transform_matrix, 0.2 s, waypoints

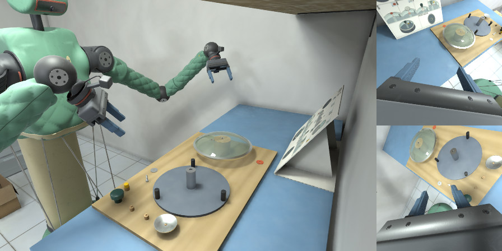R 625 -128 1072, 23 58 -78, 65 -69 -32, 57. L 631 584 1072, 55 -51 -66, -72 -69 -8, 93. Base. Camera 1123 -537 1325, -49 78 -39, 85 53 -3
right matrix: 0.722 0.652 0.231 0.625 0.434 -0.687 0.583 -0.128 0.539 -0.321 -0.779 1.072; gripper: 0.057
left matrix: 0.418 -0.720 0.555 0.631 -0.517 -0.690 -0.506 0.584 0.747 -0.075 -0.660 1.072; gripper: 0.093
base: 0.000 0.000 0.000

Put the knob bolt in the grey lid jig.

right matrix: 0.802 0.525 0.284 0.625 0.395 -0.824 0.407 -0.105 0.447 -0.214 -0.868 1.027
left matrix: 0.299 -0.852 0.429 0.669 -0.644 -0.512 -0.569 0.552 0.705 -0.106 -0.701 1.063
